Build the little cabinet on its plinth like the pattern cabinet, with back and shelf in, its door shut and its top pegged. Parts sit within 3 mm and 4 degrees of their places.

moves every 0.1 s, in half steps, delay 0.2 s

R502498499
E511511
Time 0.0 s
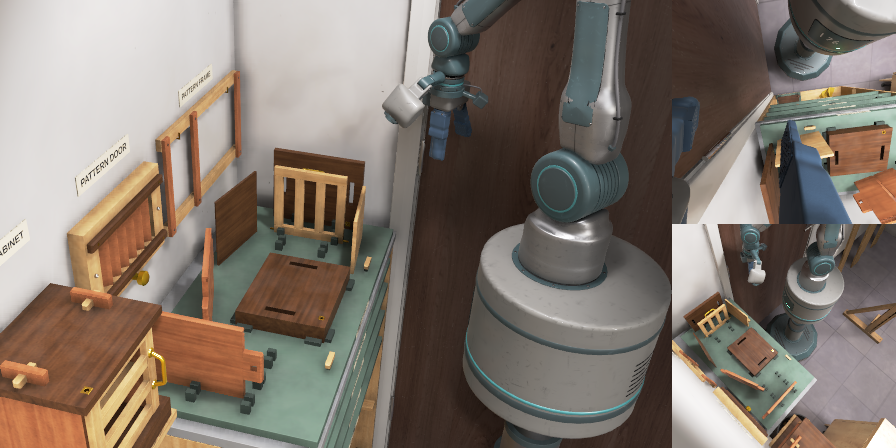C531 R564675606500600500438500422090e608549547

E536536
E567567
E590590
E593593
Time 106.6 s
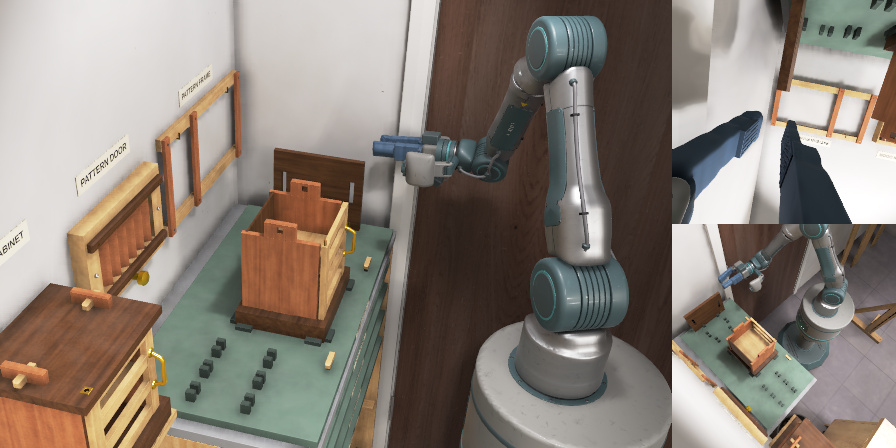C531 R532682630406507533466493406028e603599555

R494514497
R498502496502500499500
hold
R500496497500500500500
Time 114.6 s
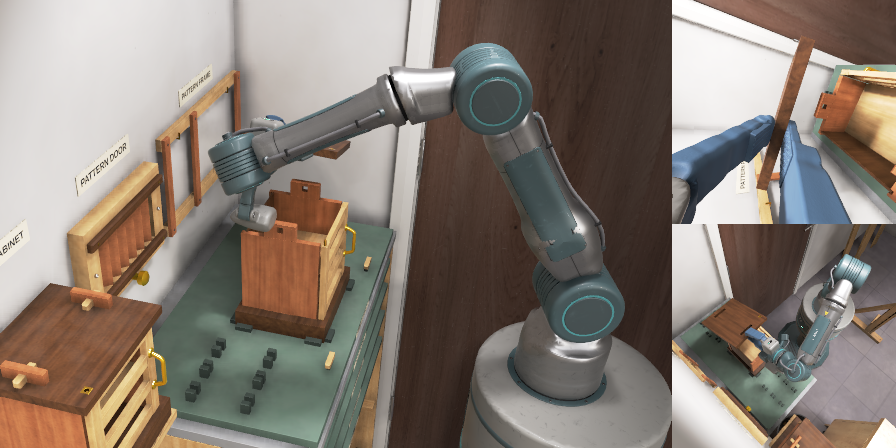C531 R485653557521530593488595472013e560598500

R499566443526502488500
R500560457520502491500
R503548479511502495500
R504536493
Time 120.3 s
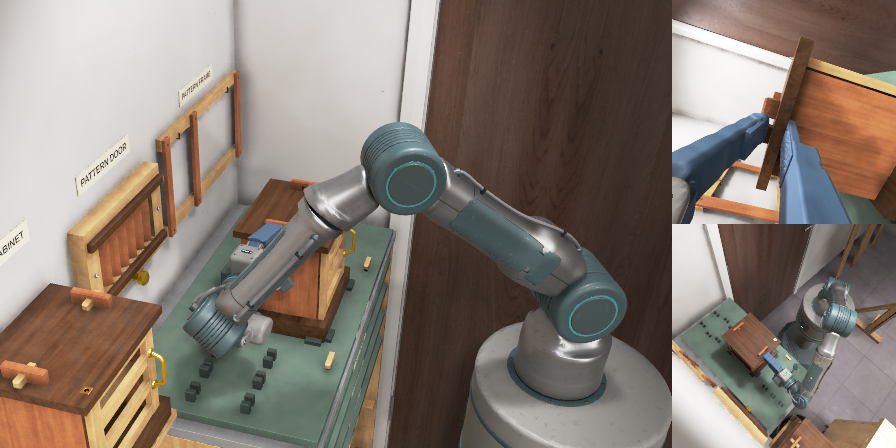C531 R484688539531500595500600500020e533623488

R515500474
R527502454499502503504
R544512438495506510500
R554524439490512516500
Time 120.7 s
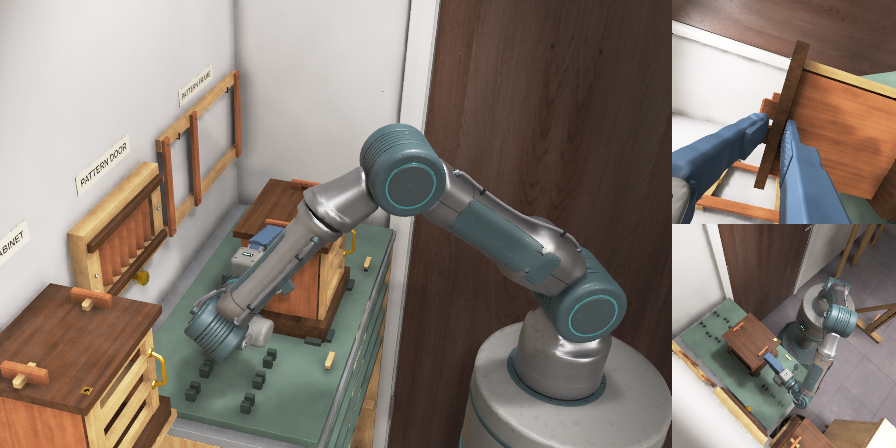C531 R485689537531500595500600500020e533623487

R556534454488518521500
R556542472484522527500
R553546481483522528500
R550544484483522530500
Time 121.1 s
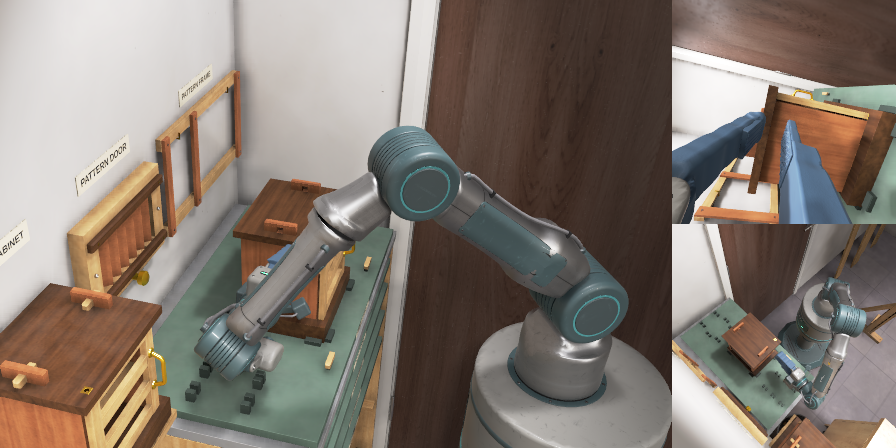C531 R495694524537508593490599495024e536621481

R544540485483522529500
R539536488483522528500
R531532490482522528500
R526530489482524527500
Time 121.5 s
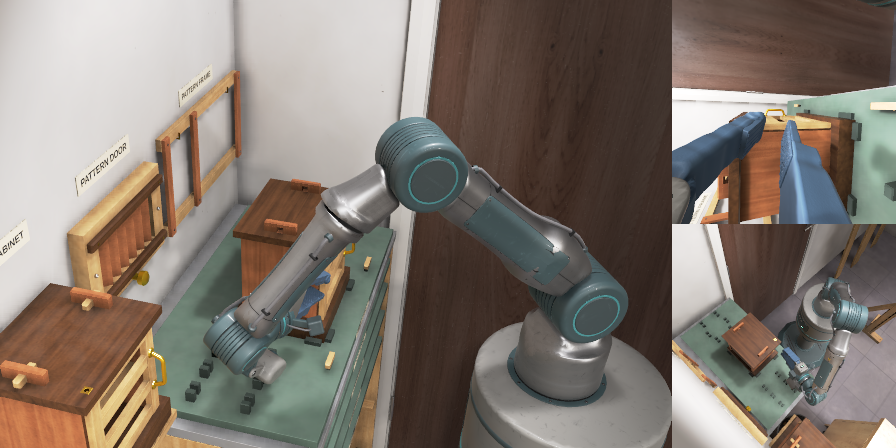C531 R505704521547527584469594487024e539618483

R520524490482524526500
R515522490483522526500
R509516492481522527500
R502514491481522526500
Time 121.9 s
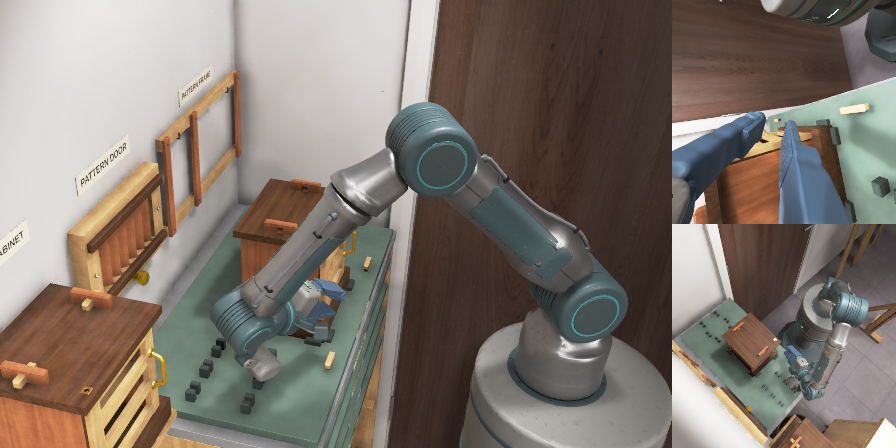C531 R510710518553546571449584483024e542613486

R499510492481522526500
R499510492483522527500
R501510491483522527500
R500512491483522527500
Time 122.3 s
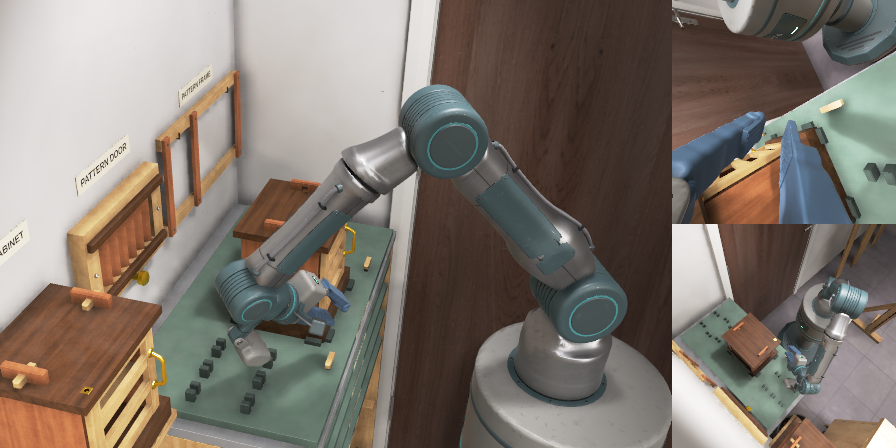C531 R510714516552564556431570483024e546608491

R499512488484522528500
R500512489484524528500
R499512489485524526500
R501510490484522527500
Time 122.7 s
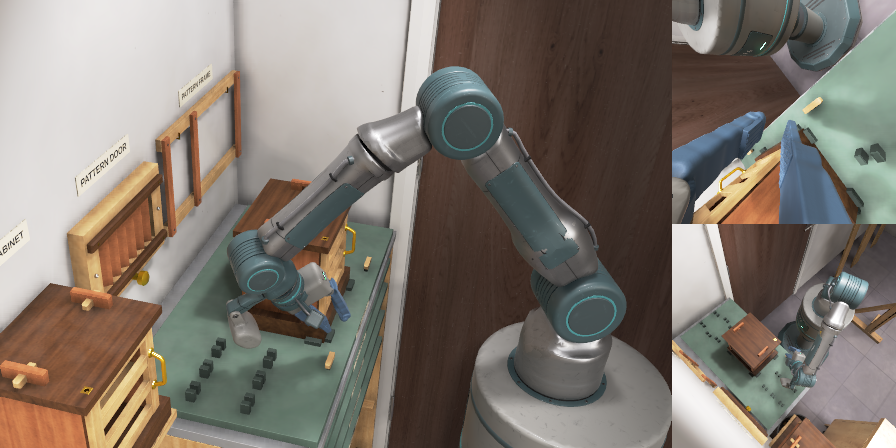C531 R509717514545580540416553488024e552603496

R501510488486522528500
R502512488485522528500
R499512488485522529500
R499512488485522529500
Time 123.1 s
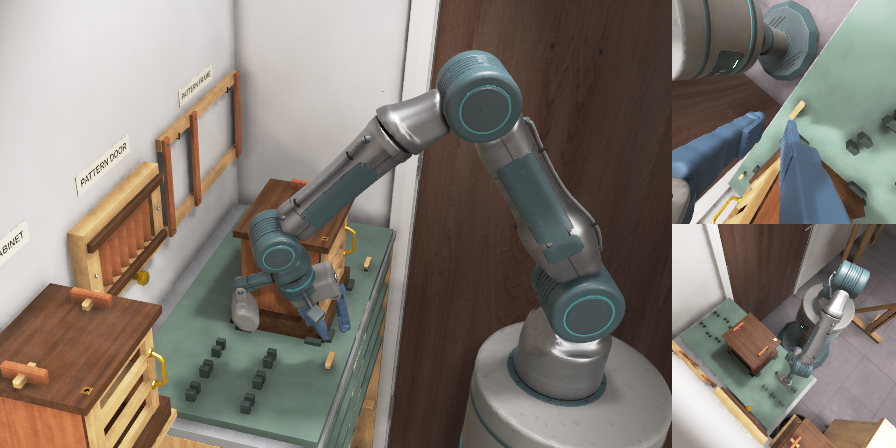C531 R509720512534591524406535499024e559598499

R500514488486522528500
R501518488485522527500
R499522488487520527500
R501528490487518524500
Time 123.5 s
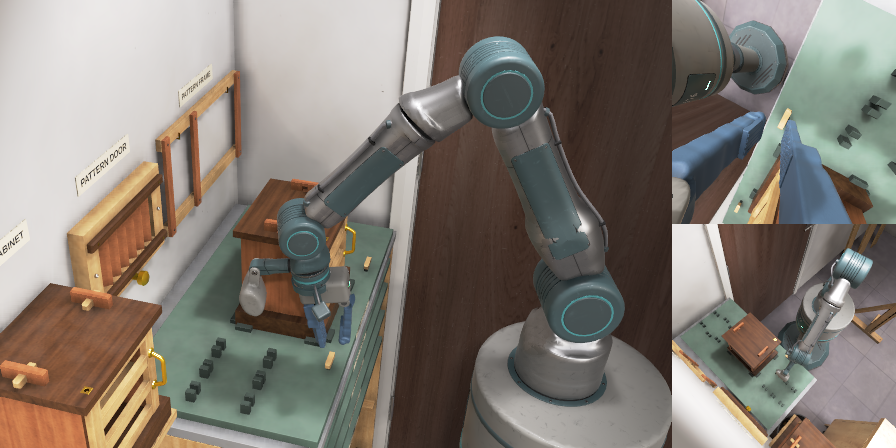C531 R508723509517598510402516512024e567594502

R501532494493512516500
R502532500496506509500
R502520500
hold
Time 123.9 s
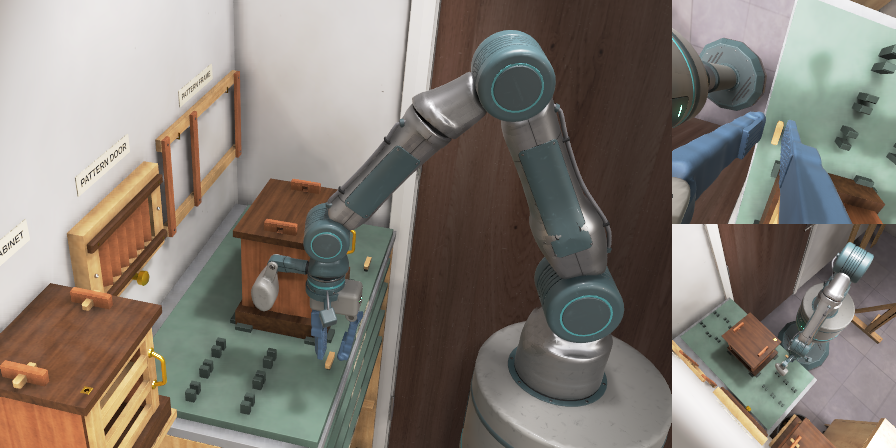C531 R508729507501600501403501524024e569593504

hold
R502496500
hold
hold
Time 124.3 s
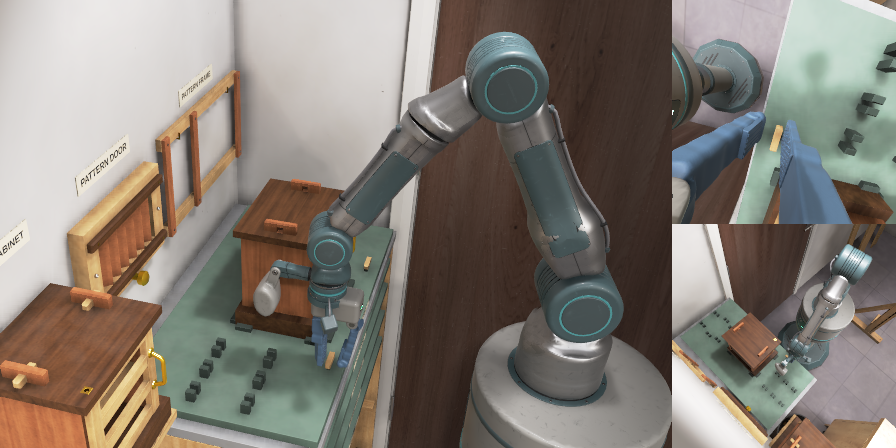C531 R508732507500600500403500525024e568594504

R502498500
hold
R502498500
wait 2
R500514502
R499528502
R500534500
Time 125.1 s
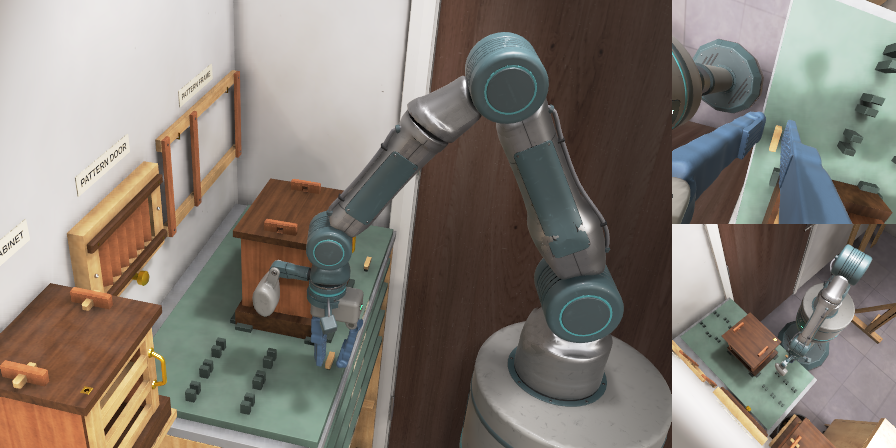C531 R507732507500600500403500525024e568594504

R502526500
R504516499
R504506501
hold
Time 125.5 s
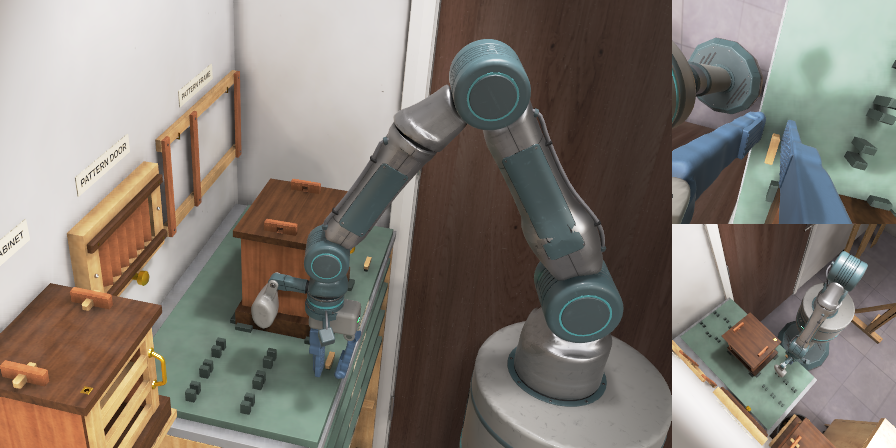C531 R507739507500600500403500525024e563596504

R506500500
R506500500500500500476
hold
hold
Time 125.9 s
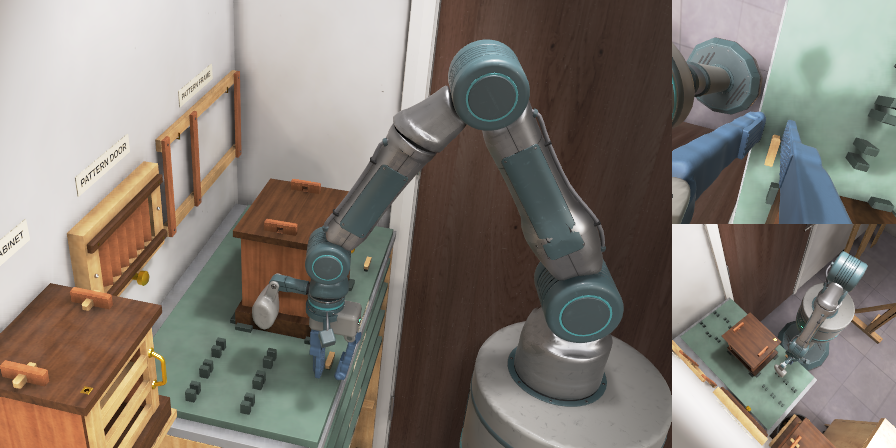C531 R507739507499600500403499525024e562597504

hold
hold
hold
R504500499
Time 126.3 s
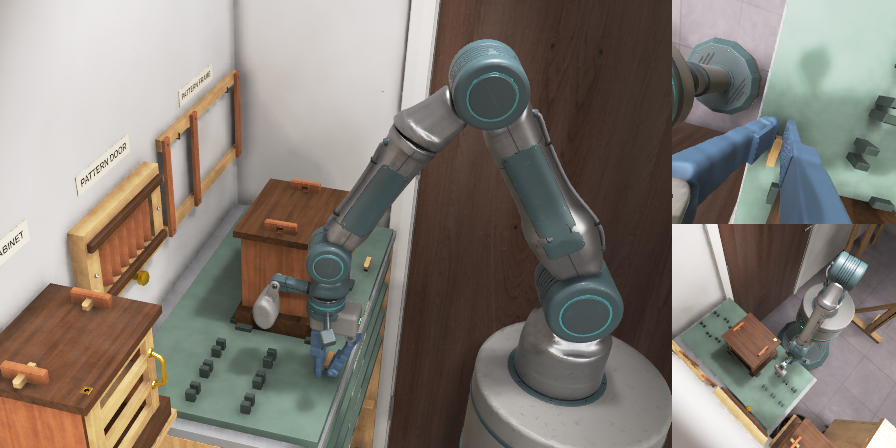C531 R507739507499600500403499525009e562597504

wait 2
R504484499
R504464499
R502446501
R499436504
R480424511
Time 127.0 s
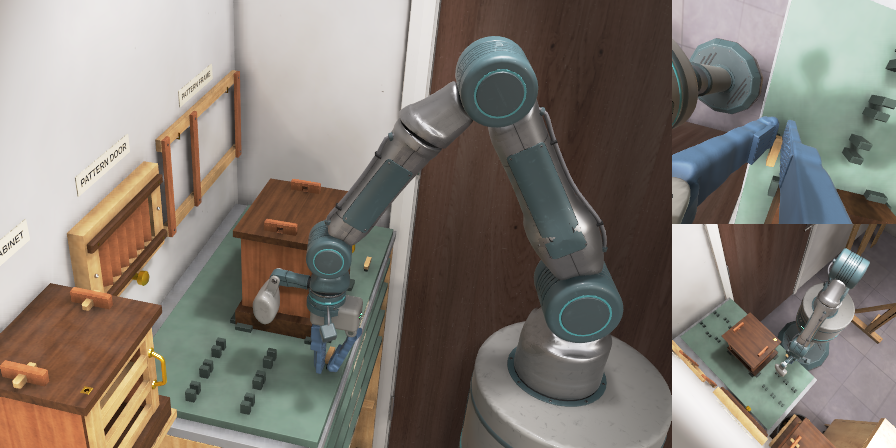C531 R507735507499600500403499525009e565595504

R463414518
R449412525
R443416529
R441416527
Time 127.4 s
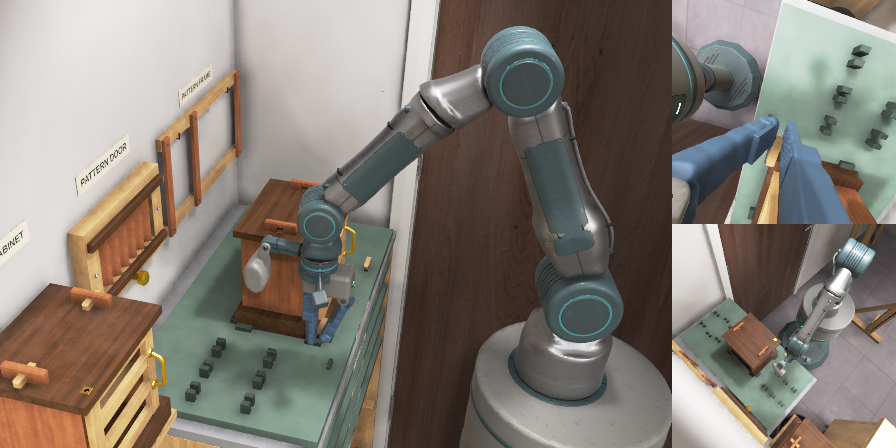C531 R502719510499600500403500525009e573591505

R442414525
R446410524
R449410525
R454418532
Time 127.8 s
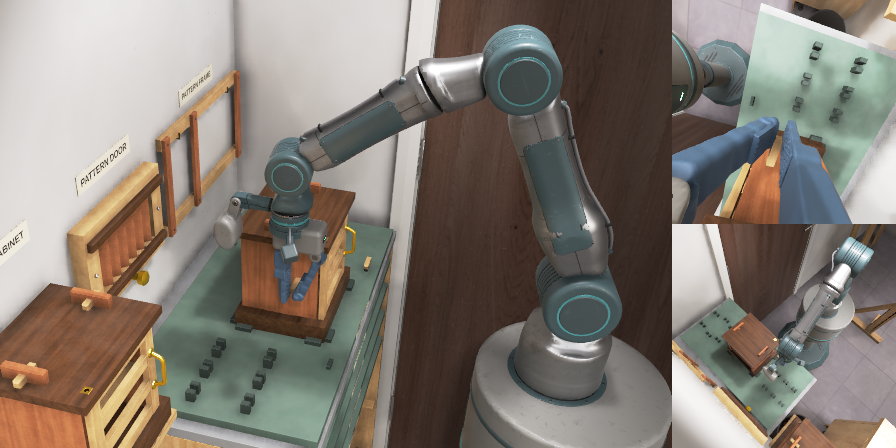C531 R489701515500600500403500525009e573591506

R465432540
R484462543
R500492539
R506506525
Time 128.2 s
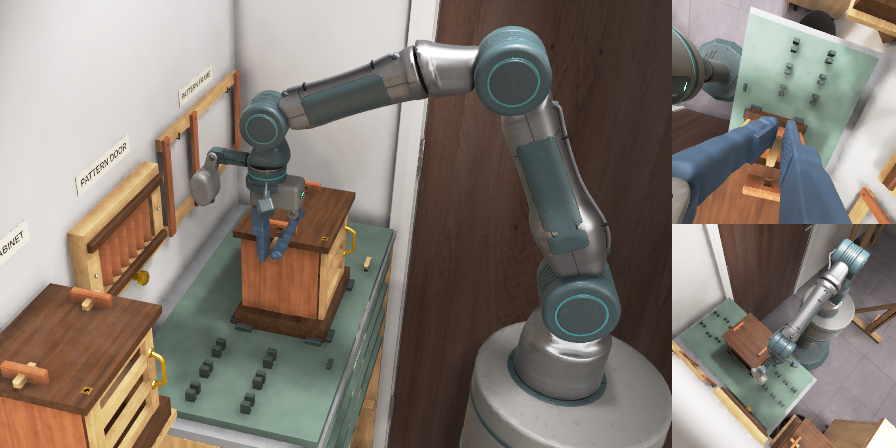C531 R480685523500600500403500525009e571592508

hold
hold
hold
hold
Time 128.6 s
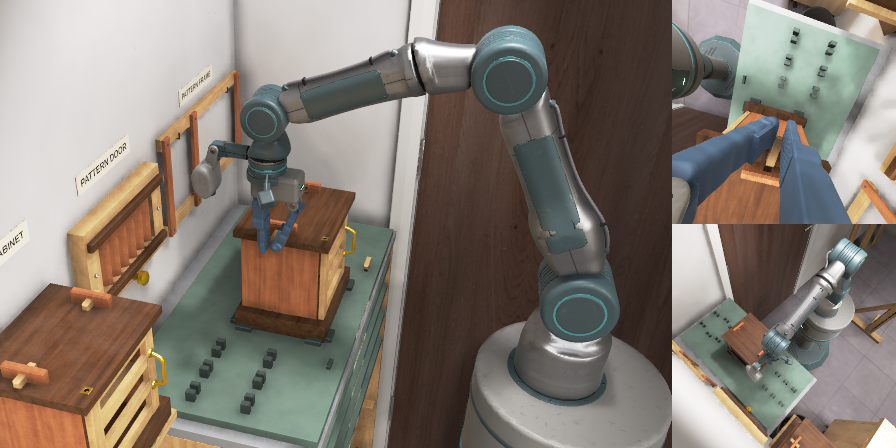C531 R481686527500600500403500525009e570593510

hold
R504498501
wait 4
R504498501500500502500
R505498503
R505496503501498504500
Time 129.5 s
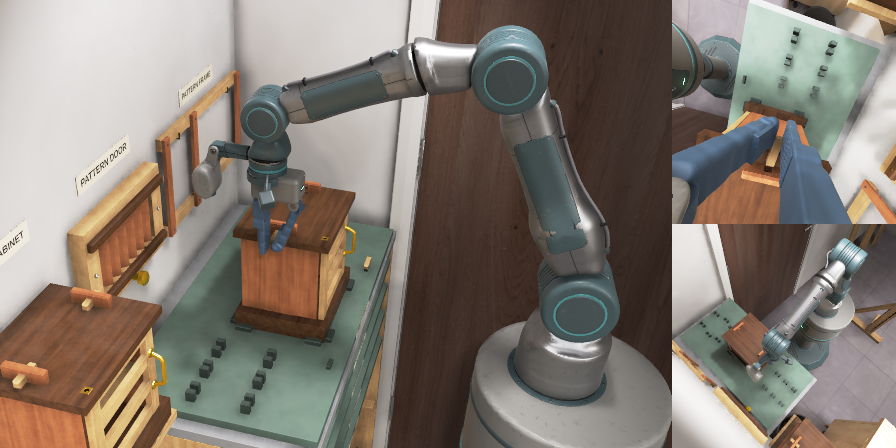C531 R481686527500600500403500525009e570593510

R503496503
R503498503501498504500
R503498503501498504500
R505498503501498504500
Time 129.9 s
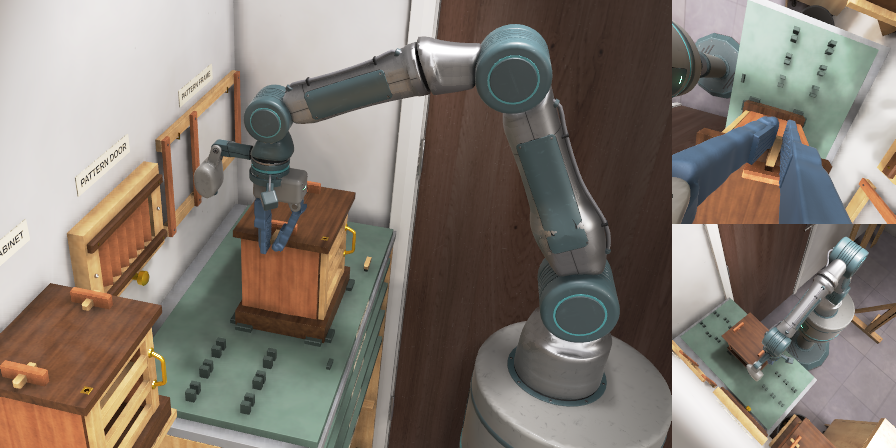C531 R481686527498600500403498524009e572592510

R505496503501498504500
R503496503501498504500
R502498502501498504500
R504498501
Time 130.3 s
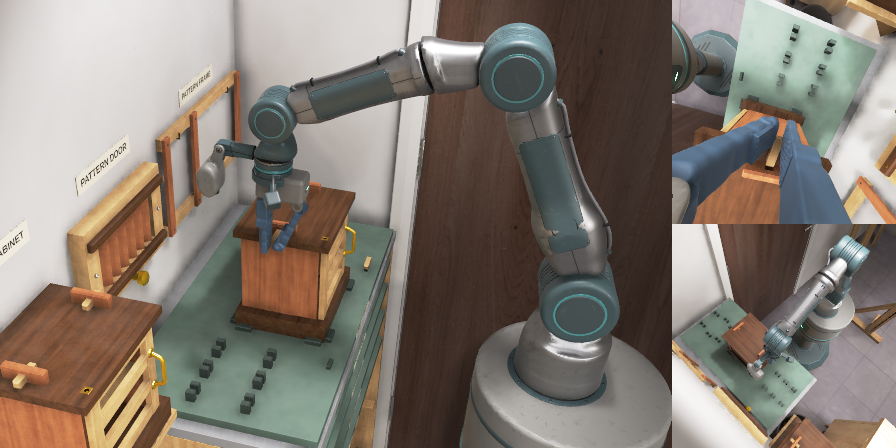C531 R481686528495600501403495522009e573591510

R505498503500500502500
R506498509500500502500
R506498511
R506496511
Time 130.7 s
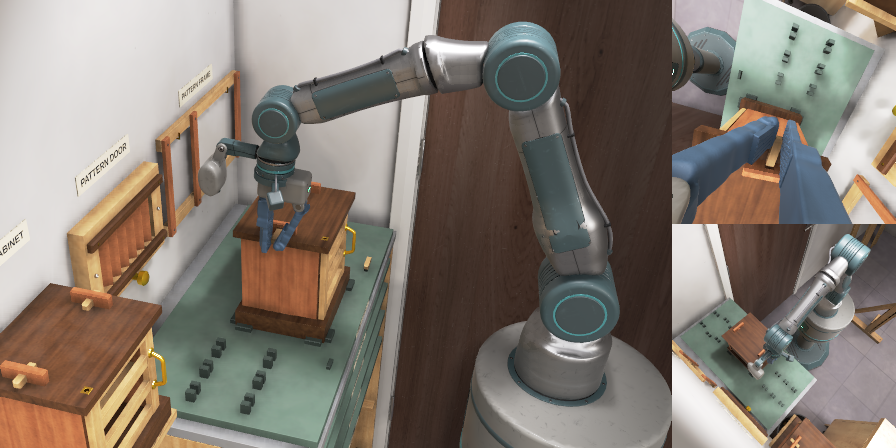C531 R481686528493600501403493521009e574591510

R504496507
hold
R504498501
hold
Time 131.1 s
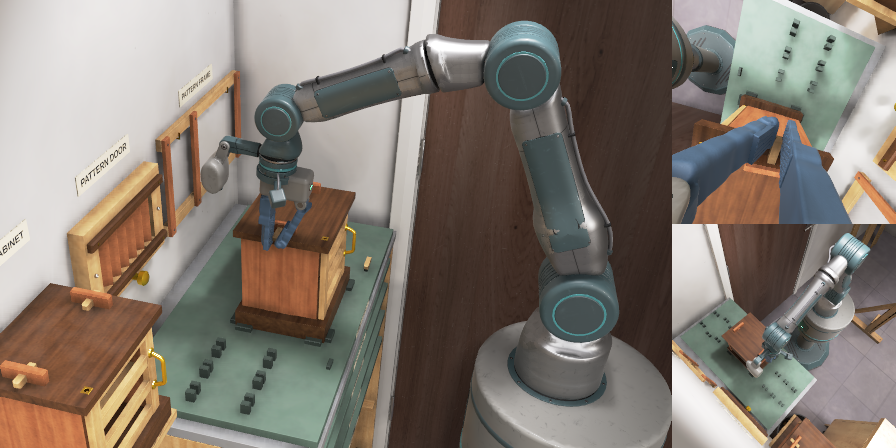C531 R482686530493600502403492521009e575591510

hold
R502498500500500500510
R502498500500500500508
hold
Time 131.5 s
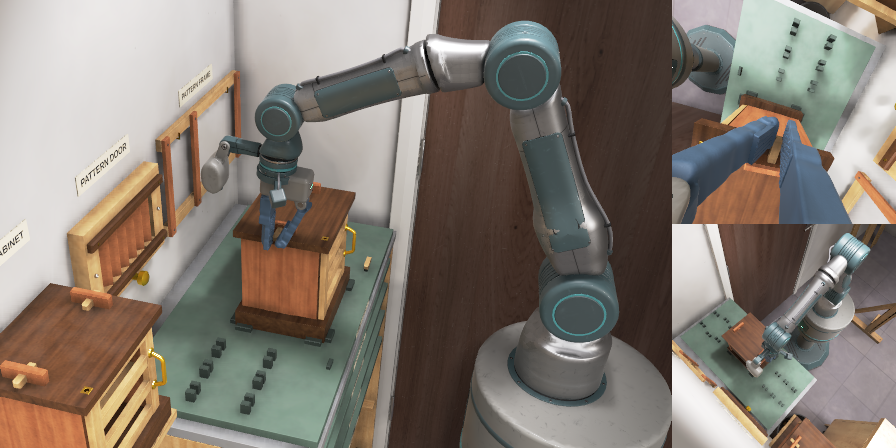C531 R482686531493600502403493521009e575591510

R504496501
R502496502
R500496502
R496498493
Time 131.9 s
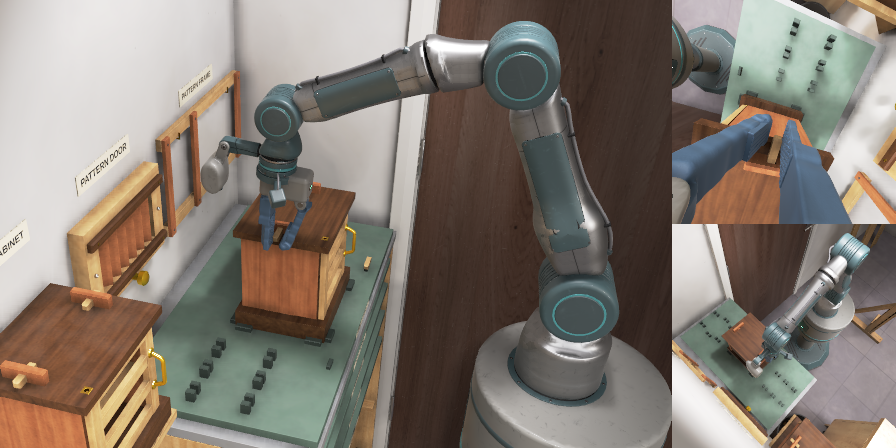C531 R482686531493600502403493521017e575591510

R495498478
R496496474
R503494483500502498500
R513492493499504494500
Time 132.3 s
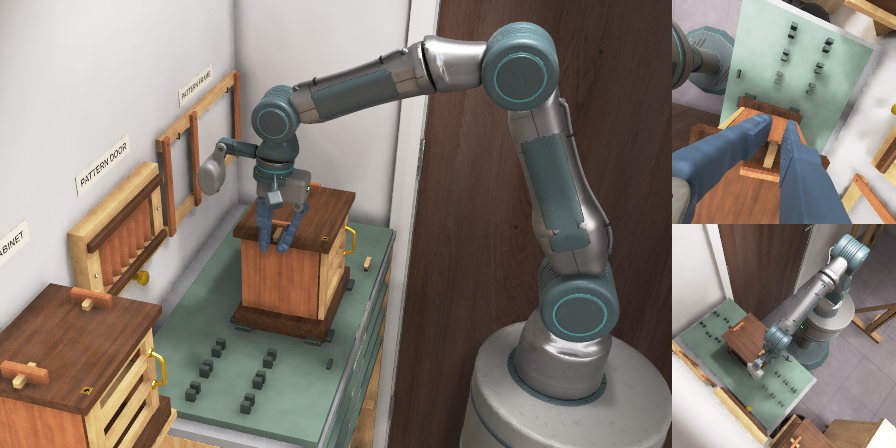C531 R480686528493600502403493521017e574591510

R522488497495506489500
R522486499495506489500
hold
hold
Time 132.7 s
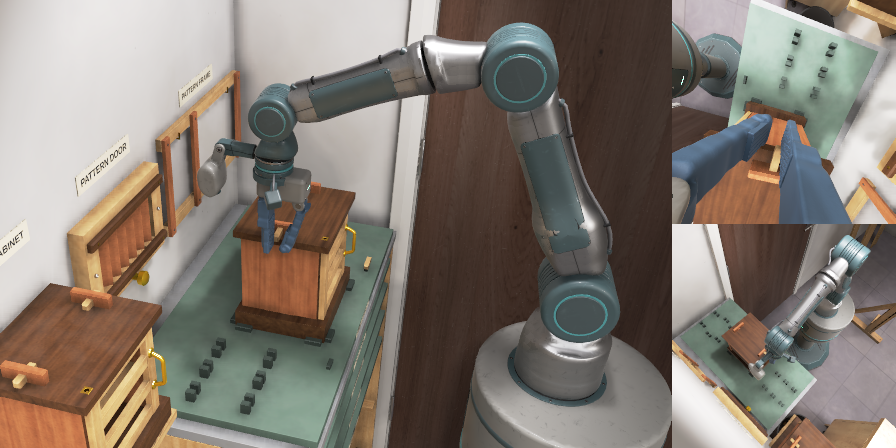C531 R483684526498600500403499524017e574591509

hold
hold
R505498505502500501500
R506498509
R506498509500498502500
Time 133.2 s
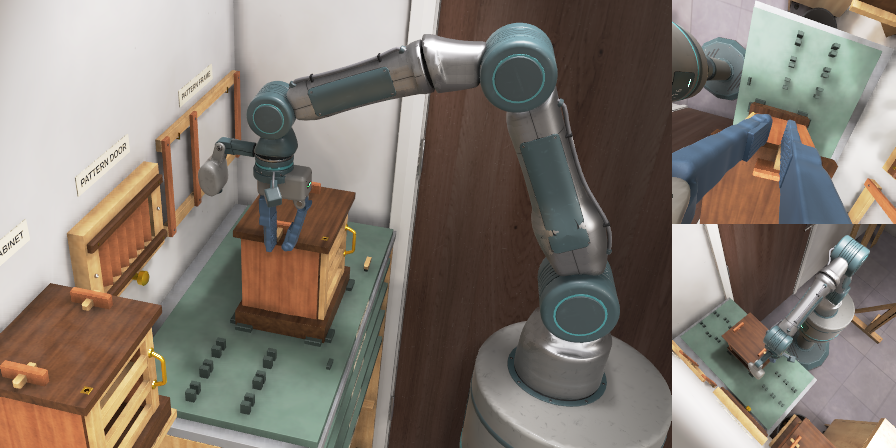C531 R484684526500600500403500525017e573591509

R505498511
R505498511
R505498511
R507498511
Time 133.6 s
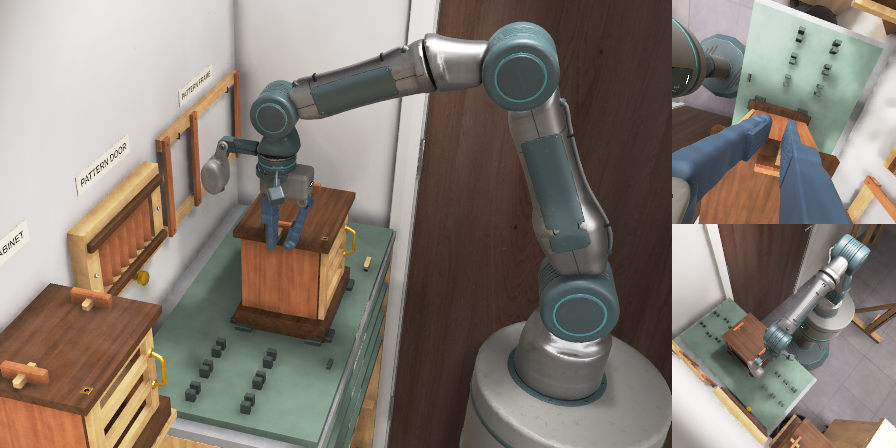C531 R484684528499600500403499524017e574591510

R507496511
R507496511
R504496507
R503498503
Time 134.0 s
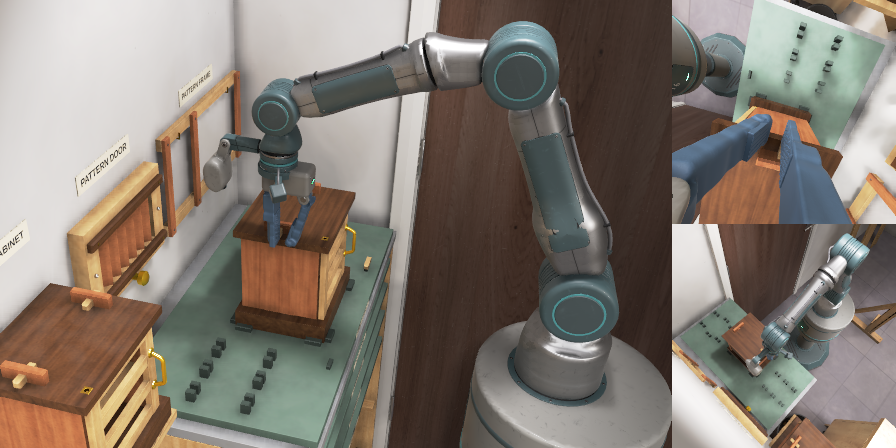C531 R485684531499600500403499524017e574591510

R502498501
hold
hold
R503476495
R504452491500502500507
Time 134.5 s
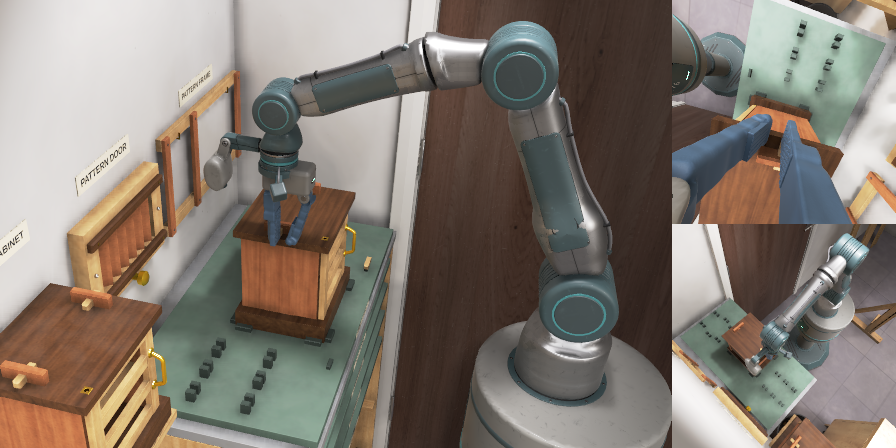C531 R485684531499600500403499524017e574591511

R524438496
R548442510500500500500
R572466531
R587492548
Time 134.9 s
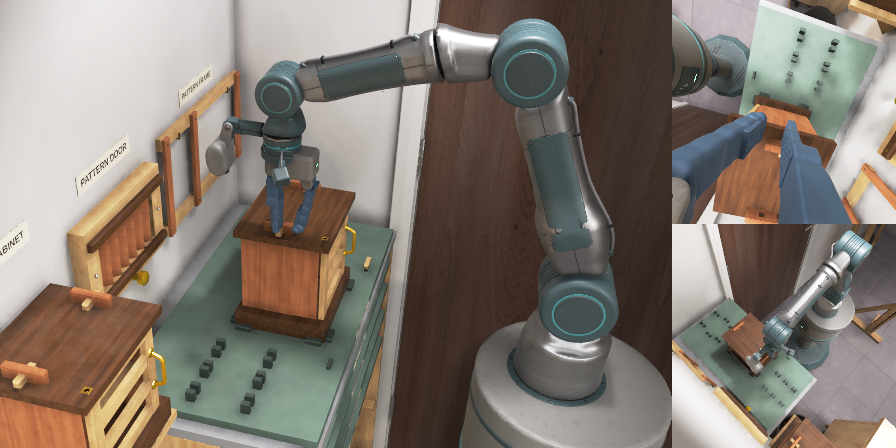C531 R488675530499600500403499525024e578590510

R589512560500502498500
R585516567
R579520573500504500500
R574522576
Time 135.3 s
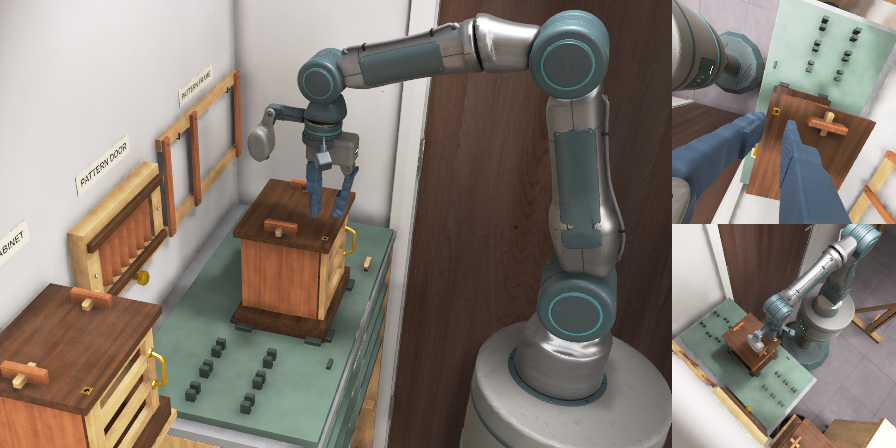C531 R505674541499600500403499526024e591586509

R572524580502504499500
R567526583501504498500
R562528584502504499500
R558532585504504499500
